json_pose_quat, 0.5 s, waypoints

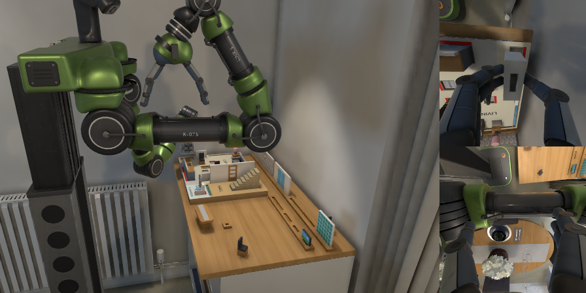R 243 -238 1440, 0 0 -100, 100 0 0, 126, tips 0 -75 146, 12 74 147, -12 74 147. L 379 633 955, 0 12 -99, 3 99 11, 23, tips 0 20 144, 12 -20 146, -12 -20 147. Base. Camera 169 -1037 1636, 21 90 -37, 97 -23 1
{"right": {"position": [0.243, -0.238, 1.440], "rotation": [0.001, -0.707, -0.707, 0.001], "gripper": 0.126, "thumb": [0.000, -0.075, 0.146], "index": [0.012, 0.074, 0.147], "middle": [-0.012, 0.074, 0.147]}, "left": {"position": [0.379, 0.633, 0.955], "rotation": [0.003, -0.015, -0.998, -0.058], "gripper": 0.023, "thumb": [0.000, 0.020, 0.144], "index": [0.012, -0.020, 0.146], "middle": [-0.012, -0.020, 0.147]}, "base": [0.000, 0.000, 0.000]}

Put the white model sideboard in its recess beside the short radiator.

{"left": {"position": [0.376, 0.647, 0.925], "rotation": [0.004, -0.003, -0.998, -0.062], "gripper": 0.008, "thumb": [0.000, 0.010, 0.141], "index": [0.012, -0.009, 0.142], "middle": [-0.012, -0.010, 0.143]}}
